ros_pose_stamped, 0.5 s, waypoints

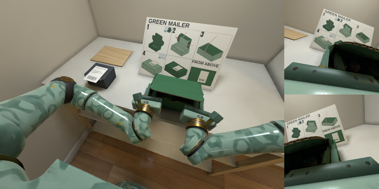R 532 -101 92, 100 -3 -2, -3 -100 -8, 2. L 530 97 92, 100 4 -1, 4 -100 8, 16. Base. Camera 178 25 474, 60 21 -77, 33 -94 0
right_pose: {position: {x: 0.5317, y: -0.1010, z: 0.0916}, orientation: {x: -0.713, y: 0.038, z: -0.699, w: 0.018}}
right_gripper: {position: 0.0018}
left_pose: {position: {x: 0.5296, y: 0.0968, z: 0.0925}, orientation: {x: 0.710, y: 0.046, z: 0.702, w: 0.014}}
left_gripper: {position: 0.0164}
base: {forward: 0.0000, left: 0.0000, turn_left: 0.000}

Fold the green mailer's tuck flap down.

right_pose: {position: {x: 0.5104, y: -0.1008, z: 0.0932}, orientation: {x: -0.729, y: 0.018, z: -0.685, w: 0.007}}
right_gripper: {position: 0.0298}
left_pose: {position: {x: 0.5112, y: 0.0976, z: 0.0949}, orientation: {x: 0.727, y: 0.019, z: 0.687, w: 0.006}}
left_gripper: {position: 0.0298}
